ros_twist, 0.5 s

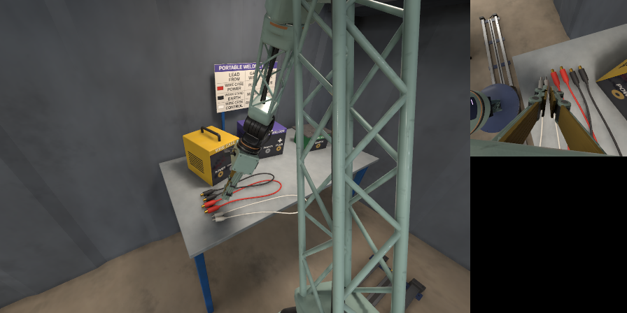R 556 -70 131, 12 34 -93, 90 -43 -4, 7. Base. Camera 58 166 678, 74 -41 -54, -49 -87 0

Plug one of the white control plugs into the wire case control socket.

twist: {linear: {x: -0.040, y: 0.075, z: -0.008}, angular: {x: 0.01, y: 0.00, z: 0.20}}
gripper: {position: 0.051}
cmd_vel: {linear: {x: 0.000, y: 0.000}, angular: {z: 0.000}}
